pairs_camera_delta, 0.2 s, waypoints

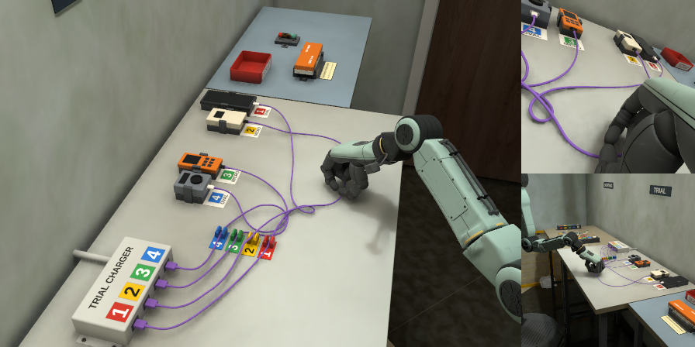R 179 43 1184, -14 79 60, -61 -55 57, 0, tips 22 45 129, 25 66 130, 8 53 82, -13 50 72. Base. Camera 1620, 1 -78 -62

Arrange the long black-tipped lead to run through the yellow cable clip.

position x=+0 y=+0 z=+0 grip=+15 thumb thumb_x=+0 thumb_y=-13 thumb_z=+1 index index_x=-2 index_y=+15 index_z=+0 middle middle_x=-1 middle_y=-1 middle_z=+7 ring ring_x=+0 ring_y=-2 ring_z=+7 | base forward=+0 left=+0 turn_left=+0.0
